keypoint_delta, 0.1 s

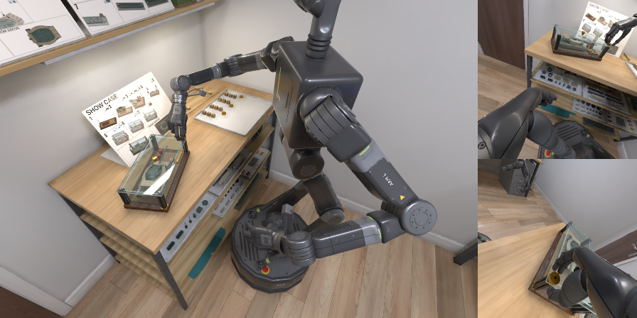R -249 677 846, -2 100 -3, -11 -4 -99, 33, tips 15 23 124, 24 71 125, 7 71 125, -10 40 66, -21 39 60. L 90 750 438, 14 66 74, 98 -21 1, 96, tips 15 12 123, 21 -106 124, 4 -106 125, -13 -107 122, -28 -104 102. Base. Camera 804, 0 70 71, 100 -1 0

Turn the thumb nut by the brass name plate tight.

R500501500500499496501499505t500500500i500497500m499498500r500500499l500500500 L500500500 B500500500
